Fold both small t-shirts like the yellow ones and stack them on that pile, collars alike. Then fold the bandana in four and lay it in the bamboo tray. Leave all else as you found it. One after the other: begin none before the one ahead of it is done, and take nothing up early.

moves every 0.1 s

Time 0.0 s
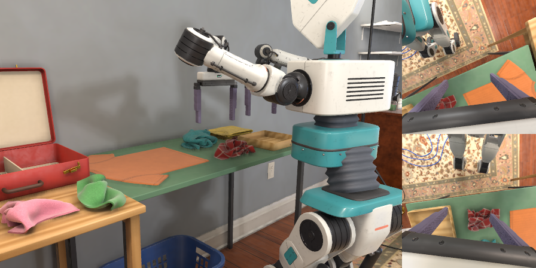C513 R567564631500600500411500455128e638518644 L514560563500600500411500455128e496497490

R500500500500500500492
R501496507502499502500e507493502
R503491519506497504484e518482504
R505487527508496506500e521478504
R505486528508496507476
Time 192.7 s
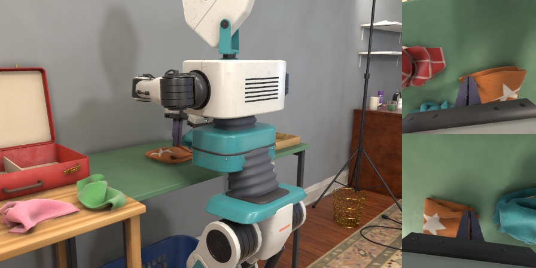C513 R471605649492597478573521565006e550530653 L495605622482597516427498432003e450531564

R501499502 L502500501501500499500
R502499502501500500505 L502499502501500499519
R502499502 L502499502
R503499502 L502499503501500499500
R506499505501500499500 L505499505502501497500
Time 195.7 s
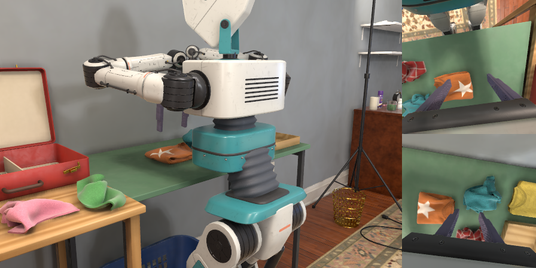C513 R491564667500600500573500568060e564509654 L472571585491599511426501432109e418516534

hold
hold
R500500500 L499500503499492500500
L499501507500484499500
L500501508500482498500
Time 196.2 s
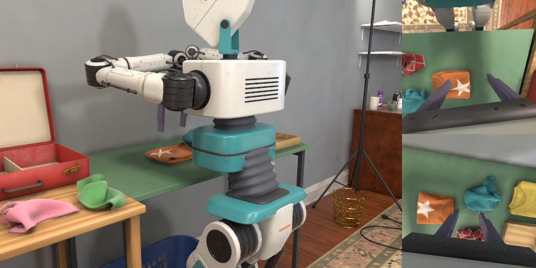C513 R491564668500600500573500568060e564509654 L472571586491599509435501424109e419516536

L500501508500482498500
L500501507500482499500
L500501508500482499500
L500502508501482498500
L500502507501483498500
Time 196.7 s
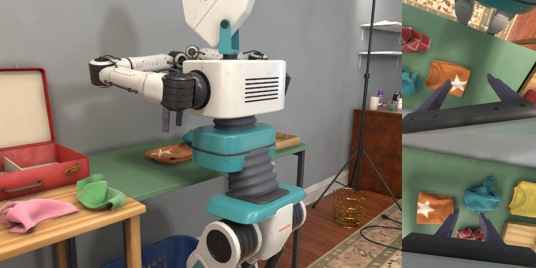C513 R491564668500600500573500568060e564509654 L472572591491599506468503405109e421516539

L499502507500483499500
L499503508500482499500
L500503508500482498500
L500503507501483498500
L500503507501483499500
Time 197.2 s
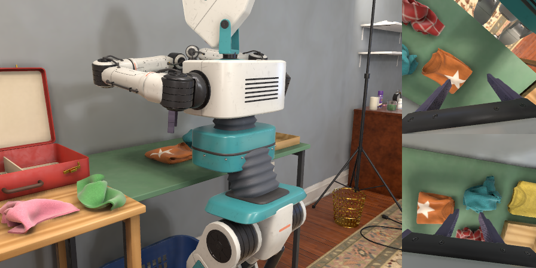C513 R491564668500600500573500568060e564509654 L472574595492600503501504400109e423516541

L500503508500482499500
L500504508500482498500
L499504507500482498500
L499504507501483499500
L500504508501483499500
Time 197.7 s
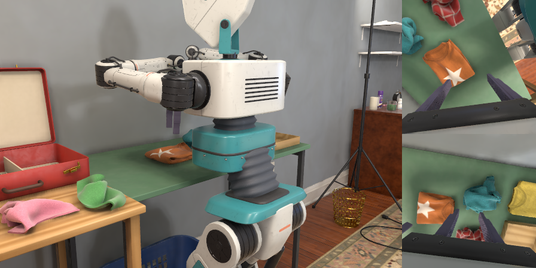C513 R491564668500600500573500568060e564509654 L472576599494600501535503406109e425517544

L500504508500482498500
L500504508500482498500
L500504508501483499500
L500504507501483499500
L499504507500482498500
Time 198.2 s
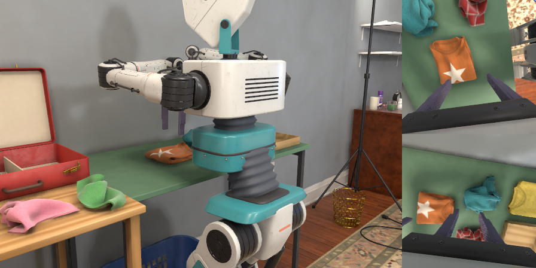C513 R491564668500600500573500568060e564509654 L472578603497600500562502421109e426518546

L499505508500482498500
L500505508500482499500
L500504508500483499500
L500504508501483498500
L500505507501482498500
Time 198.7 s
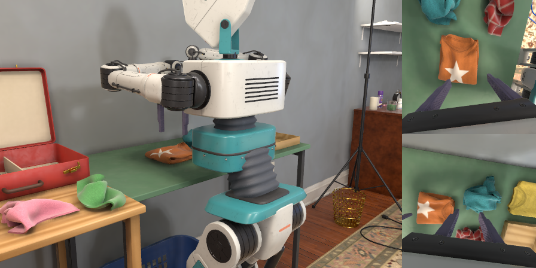C513 R491564668500600500573500568060e564509654 L471581608500600500586499450109e427520547

L499505507500482499500
L500505509500483500500
L500505509500483500500
L499506509500482500500
L499506510501482501500
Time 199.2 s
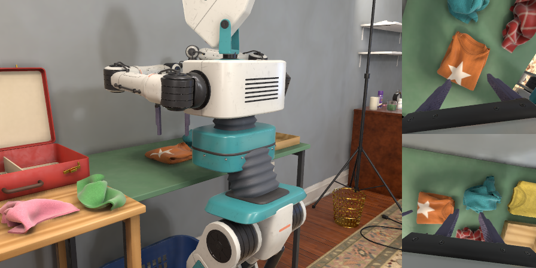C513 R491564668500600500573500568060e564509654 L471584612501600499598499482109e430521550

L500506510501483501500
L500506510500483500500
L500507510500483500500
L500508510500482500500
L500508510500482500500
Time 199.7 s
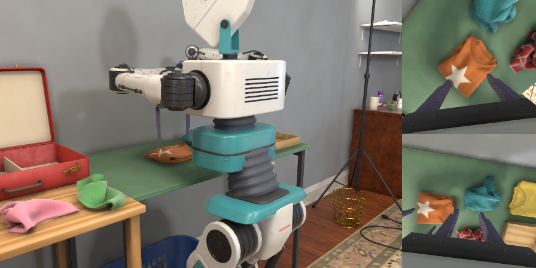C513 R491564668500600500573500568060e564509654 L471588618501600500599499515109e433522553

L499508510501483500500
L500509509501483500500
L500509508500482500500
L499509507500482500500
L499510506500483500500
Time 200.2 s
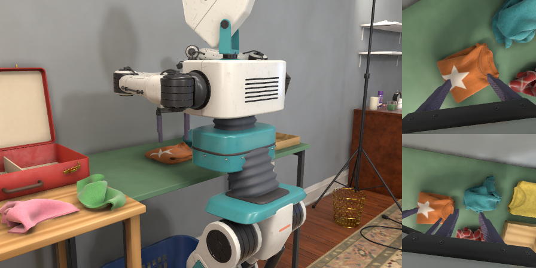C513 R491564668500600500573500568060e564509654 L471593622501600500588499547109e436525555

L500511504500483500500
L500511503501483500500
L500512502501484500500
L500514501500490500500
L500516501
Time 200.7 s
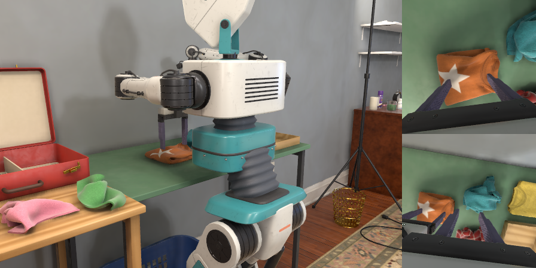C513 R491564668500600500573500568060e564509654 L471600624501600500573499568109e437528556

L500518500
L500518500
L500512500
hold
hold
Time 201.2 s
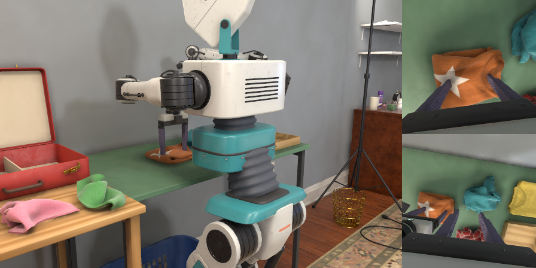C513 R491564668500600500573500568060e564509654 L471606624501600501573499568109e437532556

hold
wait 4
L500501500
L500502500
L500503500
hold
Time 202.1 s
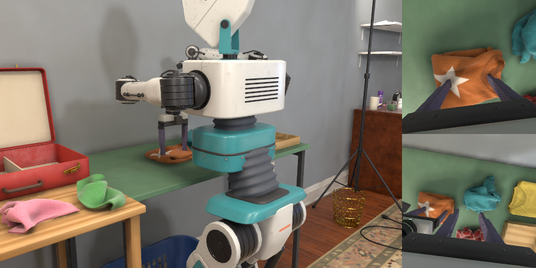C513 R491564668500600500573500568060e564509654 L471606624501600501573499568109e437532556

L500502500
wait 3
L500501500
hold
L500502500
hold
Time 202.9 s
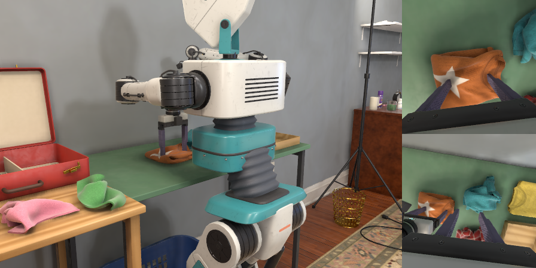C513 R491564668500600500573500568060e564509654 L471607624501600500573499568109e437532556

hold
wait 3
L500501500500500501500
L500502500499499502500
L500502500498499502500
L500502500498500502500
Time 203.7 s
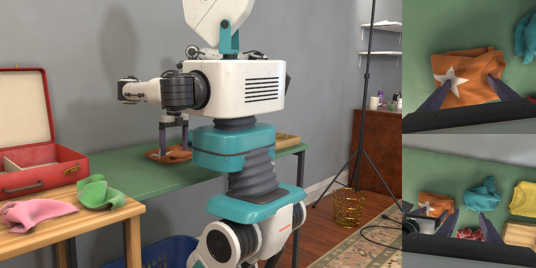C513 R491564668500600500573500568060e564509654 L471608624498600499573502568109e439532558

L500502500498500502500
L500502500498500502500
L500502500498503502500
L500502499499509501500
L500501499500514500500
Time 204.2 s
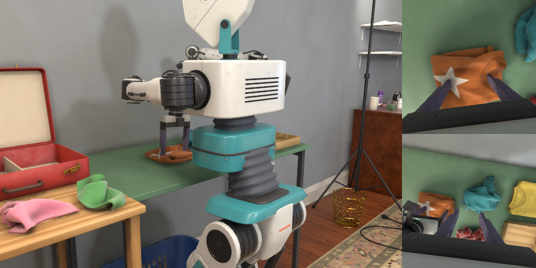C513 R491564668500600500573500568060e564509654 L471608624495600496575506566109e441532559

L499501500500515500500
L499502500500515500500
L499502499500515500500
L499502499500515500500
L499502499500515500500
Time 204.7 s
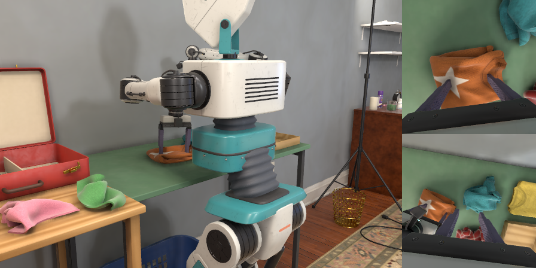C513 R491564667500600500573500568060e564509654 L471608623494600498591506542109e440532559

L499502499500515500500
L498502499500514500500
L498502498500514501500
L498502498500515501500
L498502498500515500500
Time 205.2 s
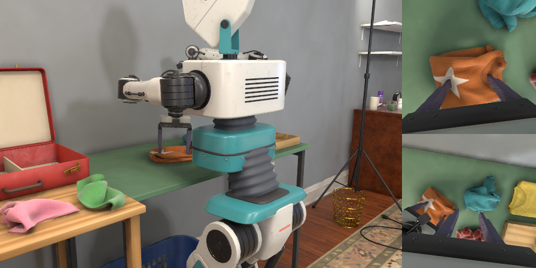C513 R491564667500600500573500568060e564509654 L470609623494600500599506513109e439531558

L498502498500515500500
L498502499499512500500
L499502499
hold
L500502499500500501500
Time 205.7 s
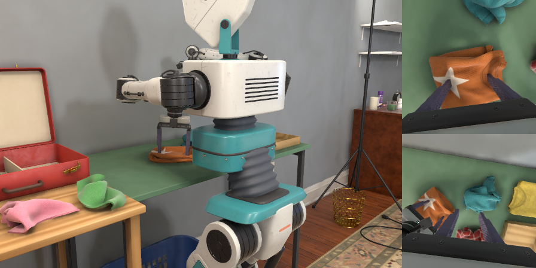C513 R491564668500600500573500568060e564509654 L470609622494600500600506497109e438531557

hold
hold
L499502499500504500500
L499502498500511500500
L500502498500515500500
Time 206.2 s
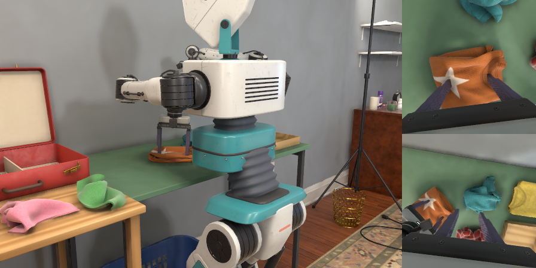C513 R491564667500600500573500568060e564509654 L470609622494600501599506489109e437531556

L500502498500516501500
L500502498500517501500
L499503498499517500500
L499503498499517500500
L499502497500517501500
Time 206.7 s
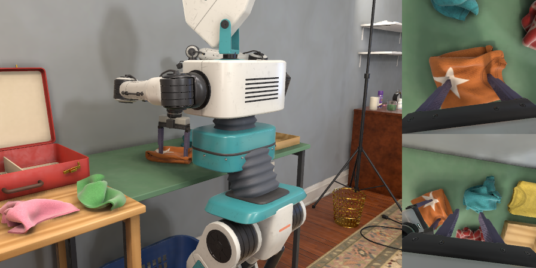C513 R491564667500600500573500568060e564509654 L470609621495600503591506459109e436531555

L499502497500517501500
L499503498500517500500
L500503498500517500500
L500502498500517501500
L499502498500517501500
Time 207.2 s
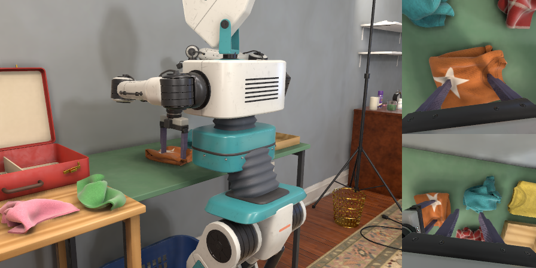C513 R491564667500600500573500568060e564509654 L470609620496600504574506433109e434531554

L499503498500517500500
L500503498500517500500
L500502499500517501500
L499502499500517501500
L499503499500516500500
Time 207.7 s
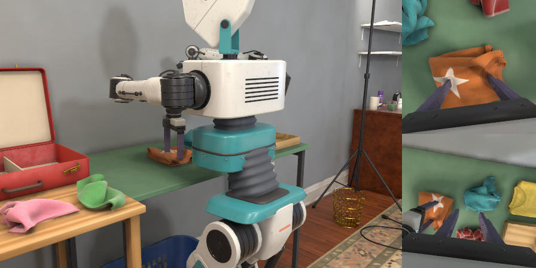C513 R491564667500600500573500568060e564509654 L470609619497600505549506413109e433531553

L500503499500517500500
L500502499500518500500
L500502499500518500500
L500502499501518500500
L500503499501518500500
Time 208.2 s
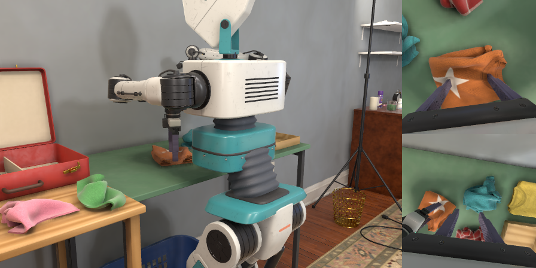C513 R491564667500600500573500568060e564509654 L471609619499600506518506402109e432531552

L500503499500518501500
L500502499500518501500
L500502499500518500500
L500503499500518500500
L500503500500518500500
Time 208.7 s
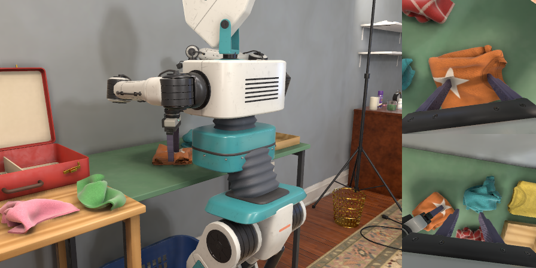C513 R491564667500600500573500568060e564509654 L471609618501600506485506401109e431531551

L500502500500518500500
L499502500501518500500
L499503499501518500500
L500502499500518500500
L500502500500518500500
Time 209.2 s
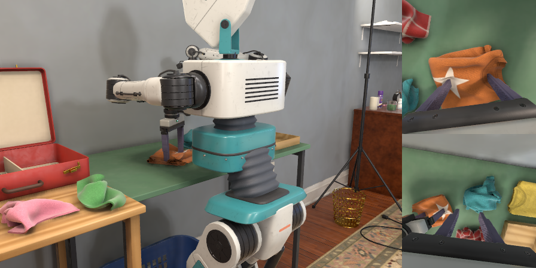C513 R491564667500600500573500568060e564509654 L471609618503600505453506412109e431531551

L500503500500518500500
L500502500500518500500
L500502499500518500500
L500502500500514499500
L499502500500507499500
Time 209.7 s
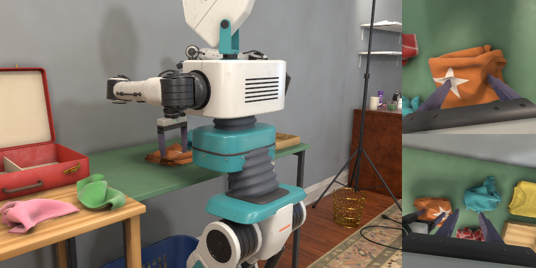C513 R491564667500600500573500568060e564509654 L472609618505600504428506431109e431531551

hold
hold
hold
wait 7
R498501499 L500492500500500501500
R495503497 L499481500499500502500
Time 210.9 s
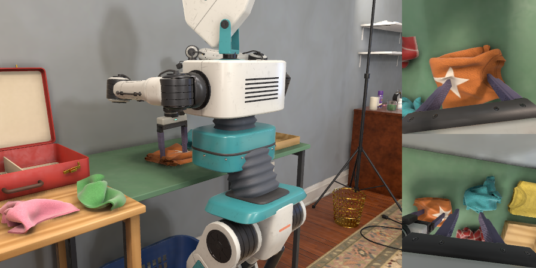C513 R491564667500600500573500568060e564509654 L472606618504600503426505432109e431530551

R493503494 L500475500499500502500
R492503492 L500476500498499502500
R490504490 L500478501498499502500
R489505490 L500480500499500502488
R488504488 L500482496501500503500
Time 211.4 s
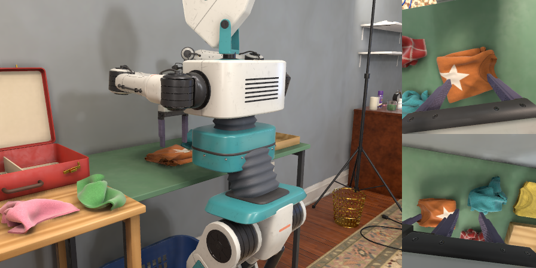C513 R486566662500600500573500568060e560509653 L471594618499600501427501432109e433523553

R486504485 L499483492503500503475
R484505481 L498484486504500504500
R483506478 L497484480504500504477
R481506474 L497485474504500504500
R480506471 L497486469504500504488
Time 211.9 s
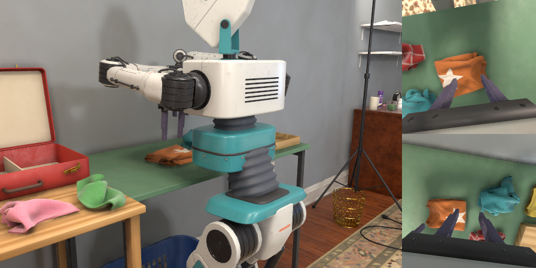C513 R477569652500600500573500568060e552510652 L470586609493599509427501432072e427516546

R478506469501500500500 L497488466503500504500
R479506469 L496490466503500503500
R487504480 L497495478
L499499492
hold
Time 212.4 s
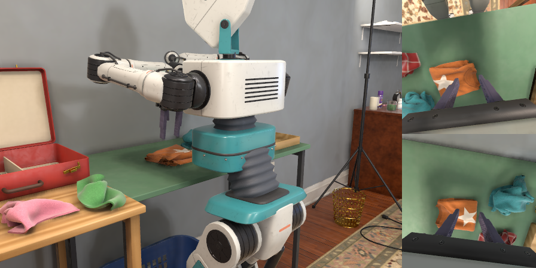C513 R469571640500600501573499568060e543510649 L469582596488598514427501432060e420512537

R500500501
R498501498500500500497 L501500500500500500497
R490505490499500500500 L503501499499500500500
R483509481499500500494 L505503498499500500493
R480511477499500499500 L506505497499500499500
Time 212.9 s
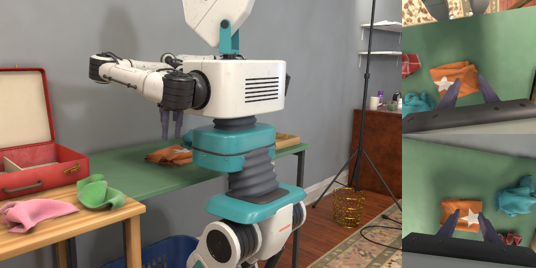C513 R465573636500600499573500568056e539511647 L470582595488599513427500432053e421513538

R480512477499500499494 L506506497499500499497
R482514479 L505508498
R484515481499500500496 L505509499499500499497
R485515482 L504509499
R486516484499500500497 L503510500499500499496
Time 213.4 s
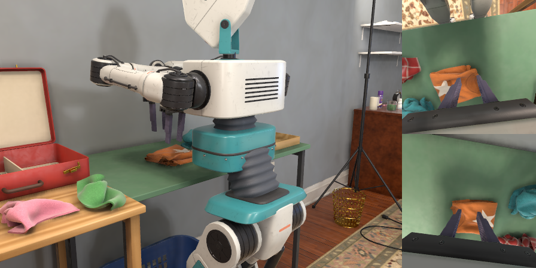C513 R455582624502600498573500568043e528514642 L473587594490599511427500432043e422515539

R488517486 L503512500499500499500
R490518488499500499496 L502512500499500499497
R493518490 L501512499499500500500
R494518491499500500500 L501513499499500500500
R496520493 L501514500499500499500
